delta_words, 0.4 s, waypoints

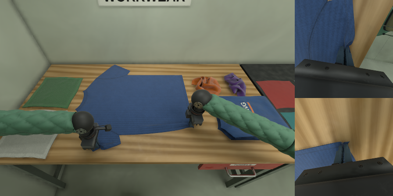R 241 690 422, 0 100 0, 1 0 -100, 4. L -252 690 301, 1 100 0, 0 0 -100, 4. Base. Head 0 48. Camera 1505, 0 75 66, 100 0 0

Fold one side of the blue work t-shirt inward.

R up 13 away 5 tipnear 3 close 1 L up 37 away 18 ccw 1 close 2 B500500500
